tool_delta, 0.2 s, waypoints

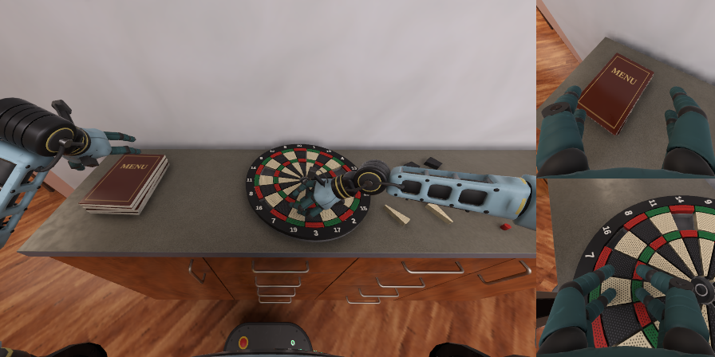R 95 458 324, -63 74 21, 32 0 95, 27, tips 19 -22 131, 19 21 131, -19 22 131, -19 -21 131. L -434 305 377, -35 71 61, 87 0 50, 112, tips 19 66 131, 19 -66 131, -19 -66 131, -19 66 131. Base. Head 0 47. Camera 522, 0 73 68, 100 0 0

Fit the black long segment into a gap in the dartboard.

R508518501501500500499t500500500i500500500m500500500r500500500 L500500500
